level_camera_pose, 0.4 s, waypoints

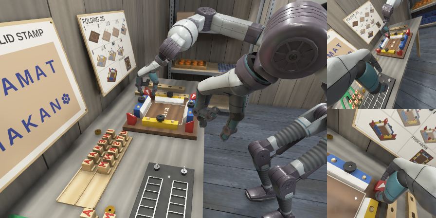R -81 419 913, 1 100 0, -98 1 21, 25, tips 21 27 153, 22 89 155, 9 55 88. L 127 267 379, 0 100 0, 62 0 -78, 26, tips 22 -26 153, 22 -90 155, 9 -54 93. Camera 479, 1 50 87, 100 -1 0
R480605478501600500402501521025t500500500i500500500m500500500 L532567345500600500562500422026t500500500i500500500m500500500

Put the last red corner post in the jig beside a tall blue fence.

R482591486501600500402501521023t500501500m500499504
